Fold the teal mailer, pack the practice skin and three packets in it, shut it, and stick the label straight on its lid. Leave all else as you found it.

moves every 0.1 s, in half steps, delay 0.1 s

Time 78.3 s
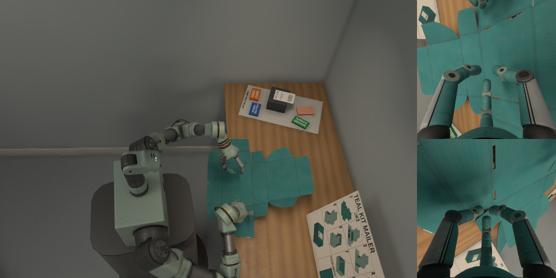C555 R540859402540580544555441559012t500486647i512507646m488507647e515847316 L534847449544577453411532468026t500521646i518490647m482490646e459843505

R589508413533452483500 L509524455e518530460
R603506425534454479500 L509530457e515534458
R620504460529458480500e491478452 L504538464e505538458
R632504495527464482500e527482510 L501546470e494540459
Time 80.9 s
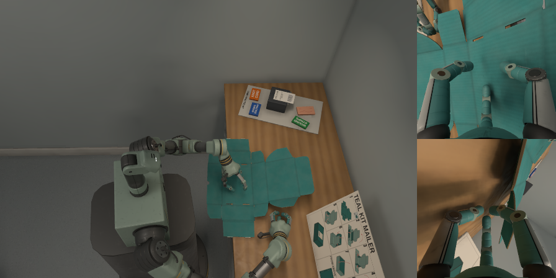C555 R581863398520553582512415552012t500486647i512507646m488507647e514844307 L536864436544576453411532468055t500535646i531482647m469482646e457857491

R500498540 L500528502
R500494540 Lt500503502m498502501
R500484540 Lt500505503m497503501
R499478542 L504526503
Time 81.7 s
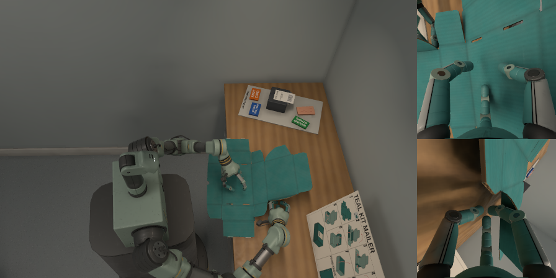C555 R580859411519553583511415551010t500486647i511505646m488507647e518842316 L536865436544576452411531468053t500532645i531482647m471479646e457857491

R483474528498468502500i503505502 Lt500511504
R476474521496472501500i503506503 Lm493507501
R473476514496480499500i503507502 Lt500512504
R470478509498486500500 Lt500513504m492507501
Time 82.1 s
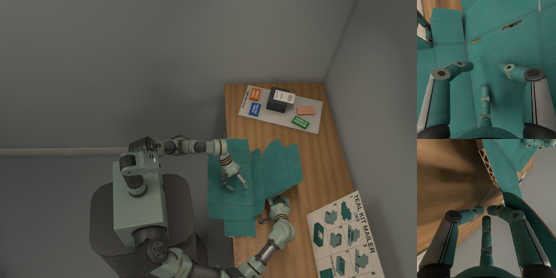C555 R578855415505553585504415553010t500486647i511504646m488507647e523838320 L536865436544576452411531468053t500532645i531482647m471480646e457857491

R468478507498490500500 Lt500514504
R467478507498490500500i502504501 Lm492507502
R467480505496492501500 Lt500515504m491507502
R467482505496492501500 Lt500516503m491507501
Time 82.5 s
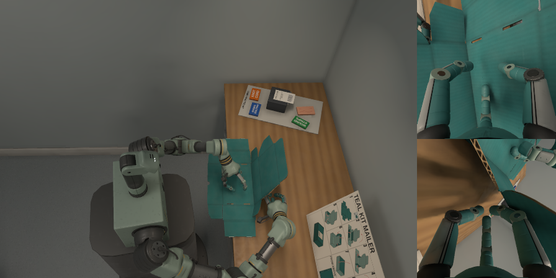C555 R572852416499554584499416554012t500486647i512508647m488507647e524836320 L536864436544576452411531468053t500533646i531482647m471481646e457857491

R469484505496492501500 Lt500516503m490507501
R477488504 Lt500516503
R488492502i501502500 Lt500516503m489507501
Lt500517503
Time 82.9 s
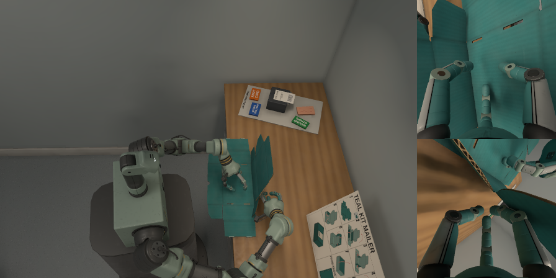C555 R567849417495556583497417555012t500486647i512508647m488507647e524835318 L536864436544576452411532468053t500534646i531482647m471482647e457857491

Lm488506501
Ri502501500
hold
R493496503498498500500i502500501 Lm487506501
R485494504498496500500 Lm487506500
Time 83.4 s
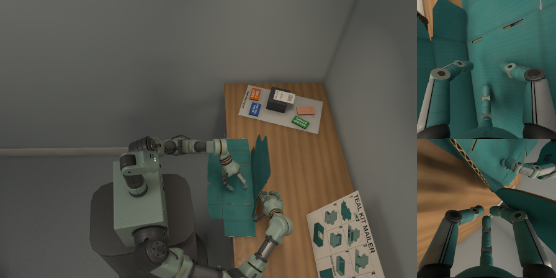C555 R567849417495556583497417556012t500486647i512508646m488507647e524835318 L536864436544576452411532468053t500534646i531482647m471482647e457857491

R477492506498492500500i502500501 Lm486506500
R472492508496490499500 Lt500517502
R470492507496490499500 Lm486505501
R470492507496492499500 Lm486505501
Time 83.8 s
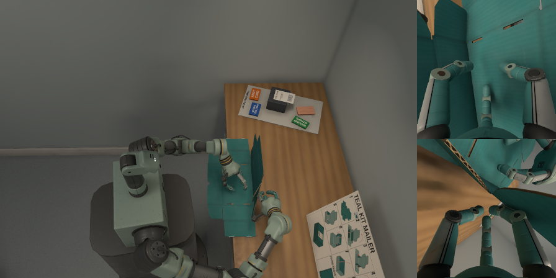C555 R563848418492557582494418557012t500486647i512507647m488507647e525834318 L536864436544576452411532468054t500534646i531482647m470483646e457857491

R469496505496494499500 Lm485504501
R469496505498494500500
R467500503496496499500 Lt500516503m485503502
R467500503496500499500 Lm484503502
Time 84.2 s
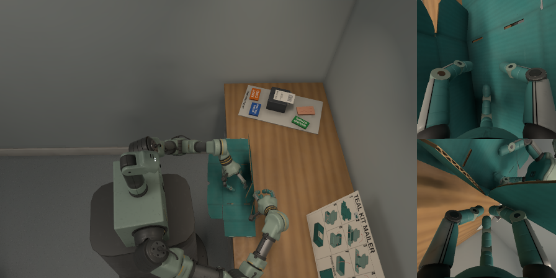C555 R558847418489558580492419558011t500486647i511507646m488507647e525834317 L536864436545576452411532468054t500535645i531482647m470483645e457857490

R465502505494504499500
R465502505494504499500i506502502
R469504505494504499500i508502503 Lm484502503
Ri509502503 Lt500516504
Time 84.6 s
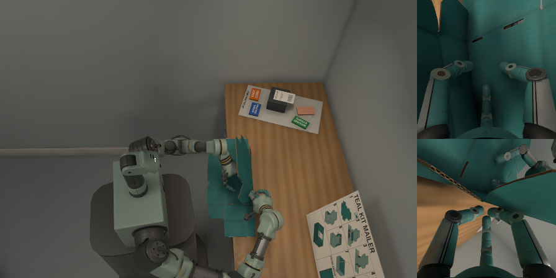C555 R553848418490561579492421560009t500486647i508507645m488507647e524834316 L536864436545576452411532468054t500534645i531482647m470483646e457857491

Ri510502503 Lm483502503
Lm483502502
Ri511502503
Ri512502504 Lm482501502
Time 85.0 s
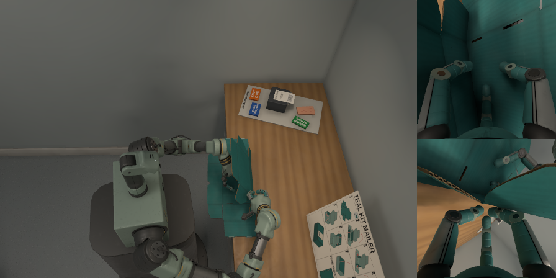C555 R552848418491562578493421561010t500486647i508507645m488507647e524834315 L536864436545576452411532468054t500534646i531482647m470483646e457857491

R495500503i512502504
Ri512502504
Ri512502503 Lm481501502
hold
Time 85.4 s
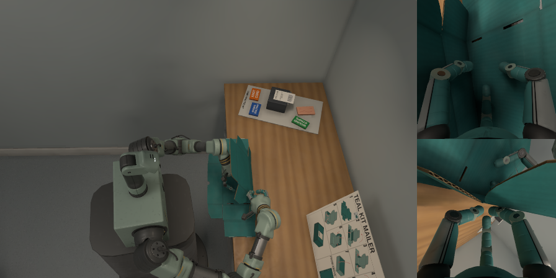C555 R552848418491562578493421561011t500486647i510507646m488507647e524834315 L536864436545576452411532468054t500534646i531482647m470483646e457857491

Ri512501503
Lm481500502
Lm480500502
hold
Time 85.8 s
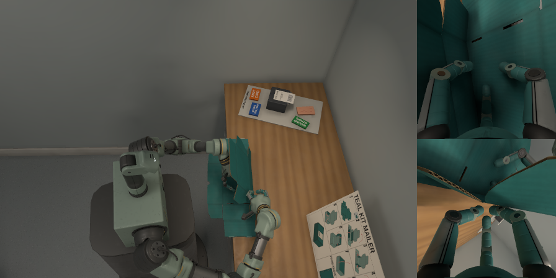C555 R552848418491562578493421561012t500486647i512507647m488507647e524834315 L536864436545576452411532468054t500534646i531482647m470483646e457857491

hold
hold
Lm479499502
Lt500517504
hold
Lm478499502
Ri510501502 Lt500518503
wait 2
Lm477499502
R510498502502498500500 Lt500518503
R534496501506496501500
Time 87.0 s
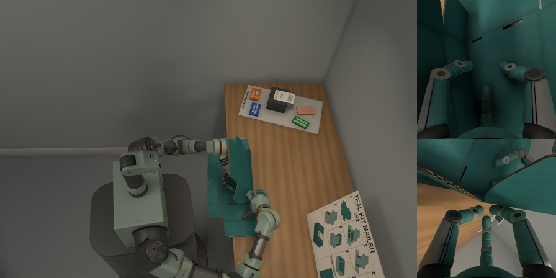C555 R552848418491562578493421561012t500486647i513507647m488507647e524834315 L536864436545576452411532468054t500534646i531482647m470483646e457857491

R557496499510498502500 Lm477498502
R569502499510504500500i508501502e502504525 Lm476498502
R571510497510510500500i506501502 Lt500518503
R570518495508514499500i503500501
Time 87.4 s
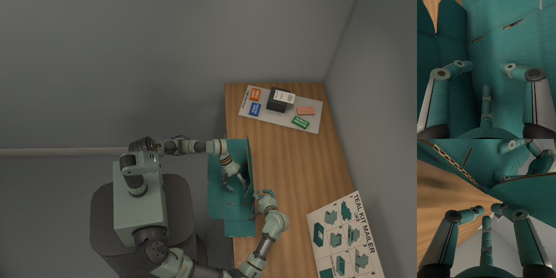C555 R561848418490558581493418557016t500486647i519508648m488507647e525833317 L536864436545576453411532468054t500534646i531482647m470483646e457857491

R570524493506516501500i499499500
R568528495506518501500i497499499 Lm475497502
R565534496504520499500i496499499
R561540496502520498500i496499499
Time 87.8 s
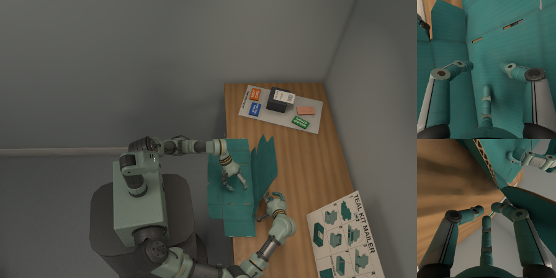C555 R573852417497554584499416554016t500486647i518507648m488507647e524835321 L536864436545576453411533468054t500534646i531482647m470483646e457857490

R557546495500522498500i496499499 Lm474497502
R551552496498524500500i496500498
R537548496496520499500i497500499 Lm474496502
hold
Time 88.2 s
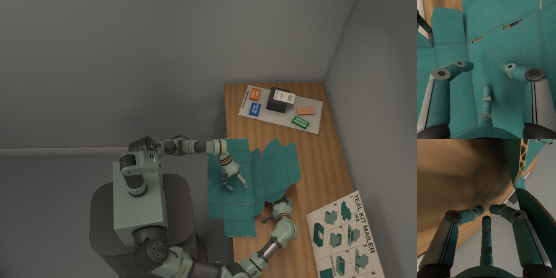C555 R582860417508554584505416554012t500486647i513507647m488507647e523837324 L536864436545576453411533468054t500534646i531482647m470483646e457857490

R508512499498506500500 Lm473496502
Lt500519503
hold
hold
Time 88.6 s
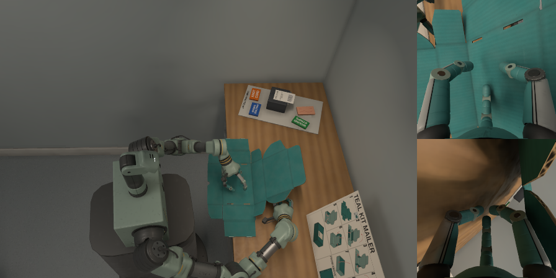C555 R584862416511555583507417555012t500486647i512507647m488507647e523838325 L536864436545576453411533468054t500534646i531482647m470483646e457857490

Lm472495502
Lm472495501
R502498500
Lt500519502m471495501
hold
Lm471494501
hold
Lt500518503
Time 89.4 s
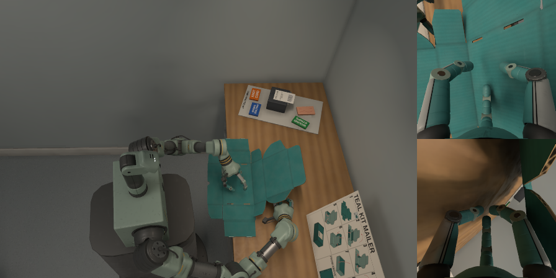C555 R585862416511555583507417555012t500486647i512507647m488507647e523838325 L536864436545576453411533468054t500534645i531482647m470483646e457857490

Lm470493501
R501500494 Lt500507503i496502500m488498503
R506500460 Lt500494502i495503500m500501502
R510500423 Lt500492502m502502501
R507496394 Lt500497501i495503500m503503501
R494490384 Lt500497501i495503500m503506500
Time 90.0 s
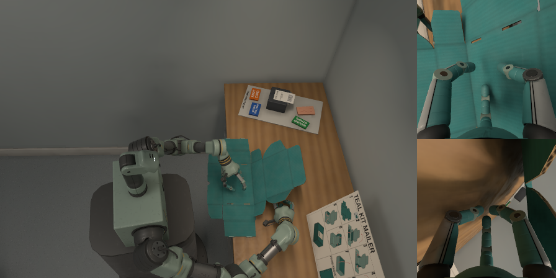C555 R585862411511555583507417555012t500486647i512507647m488507647e522838321 L535865436545576453411532467047t500529646i527484647m472480647e456857490

R476478385 Lm502506501
R456468394 L502514500i498501500m501506501
R423462421 L497484504t500499500i492505497m504508498e510494504
R394458455500500502500 L486452510503500496500t500489496i480511490m516514491e512476524
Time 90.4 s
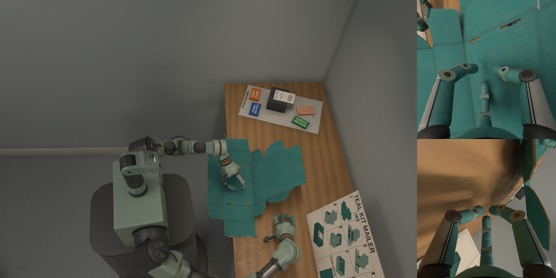C555 R583860392512555583507417555012t500486647i512507647m488507647e518838305 L536866436544576453411532468034t500522644i522487647m479483646e456857490

R369462481495500505500 L460444524504508485500t500485493i478513487m520515488e472484534
R355466495490502513500 L431456540507516471500t500505503i507496503m495498503e418500534
R350476503483506520500 L409482552509524459500t500512505e362522517
R354484511478508523500 L402498557508528451500i516490508e330532499
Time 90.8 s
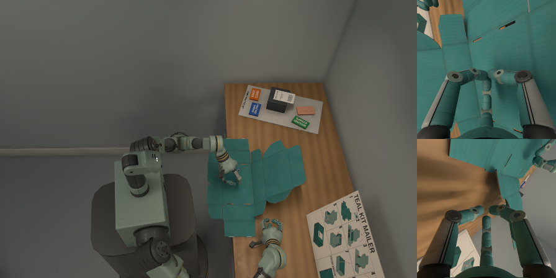C555 R564854386511558581510418557012t500486647i512507647m488507647e510838289 L531859439547574453412538472003t500512641i507497639m492496639e452855495

R394492516483506520500 L424504547506522460500e360526488
L457504528506512477500e421514489
L486500510m499499500
hold
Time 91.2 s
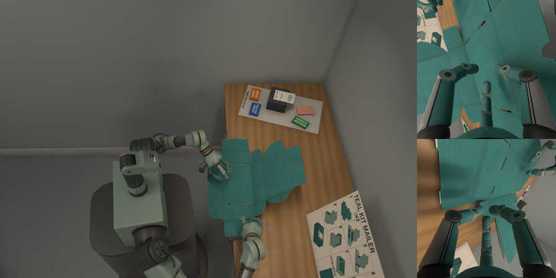C555 R544852388508566574521426564012t500486647i512507647m488507647e509834284 L518859447557564449420558484035t500525646i522487647m478488647e429859495

R498500500
R496498499500500500500
hold
hold
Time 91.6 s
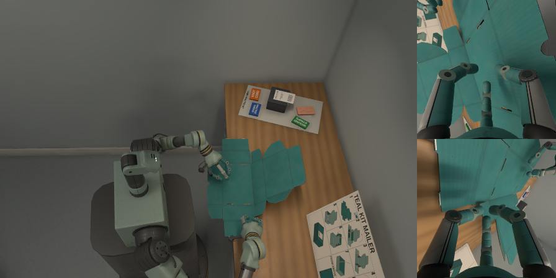C555 R544852388507567574521426564012t500486647i512507647m488507647e509834284 L518859447557564449421559485035t500525646i522487647m478487647e428860494

hold
R478498523495502505500 L471500516502508486500
R461500553488504510500 L442504533505518470500e397510472
R459502593486504514500 L415506549507524457500e356512453
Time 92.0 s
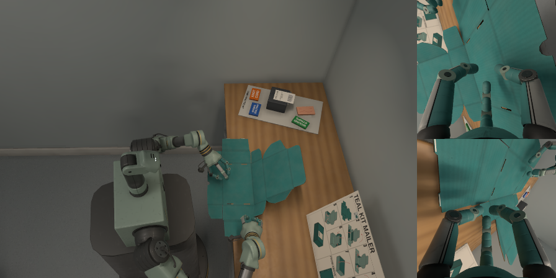C555 R544852388507567574522427565012t500486647i512507647m488507647e510834285 L517859448558563449422560486035t500525646i522487647m478487647e426860494

R471506621486506514500 L404508558508528451500e348506437
R484508637486506514500 L401508561510528449500e359498433
R492512642488506512500 L406510558510528447500e381496431
R500518644490504511500 L424518533511528445500e419508424
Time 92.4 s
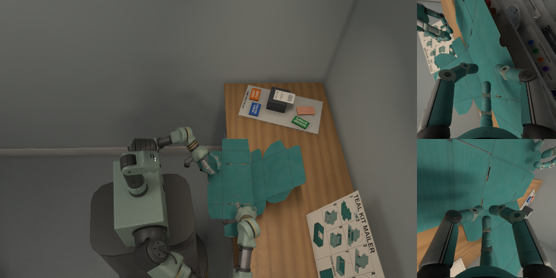C555 R538854406503573568530435569012t500486647i512507647m488507647e520834302 L503860456564550441438579500035t500525646i522487647m478487647e402861485

R504526640 L444526505511530445500e454520422
R513532638 L460532484511530445500e482528422
R514534628 L469534477510530447500
R510524591500500500500 L479524480508520463500
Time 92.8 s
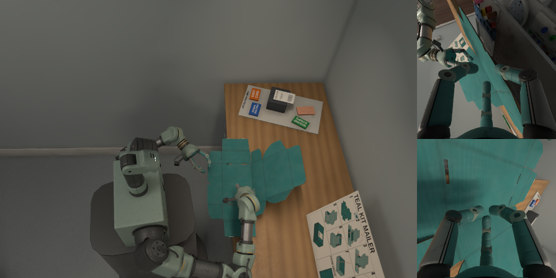C555 R539858430500576564534439572012t500486647i512507647m488507647e525835327 L492864460566533433467593512035t500525646i522487647m478487647e391863472

R505512547
L495502493503504492500
hold
hold
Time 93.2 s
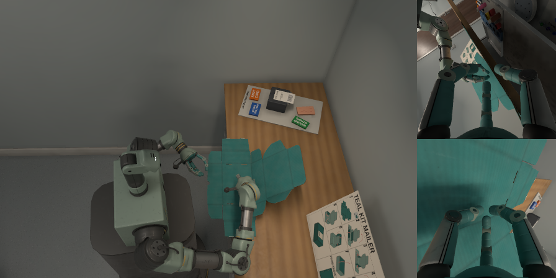C555 R540862442500577564534440572012t500486647i512507647m488507647e524836338 L489867458565524428484597518035t500525646i522487647m478487647e390865466

hold
hold
hold
R499496496
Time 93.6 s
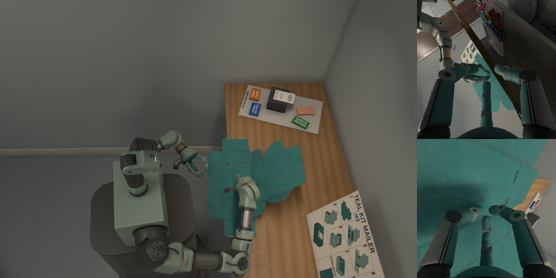C555 R540862442500577564534440572012t500486647i512507647m488507647e524836339 L489867457565524428484597518035t500525646i522487647m478487647e390865466

L498496498
hold
hold
R498496498
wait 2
R498506498 L513498492
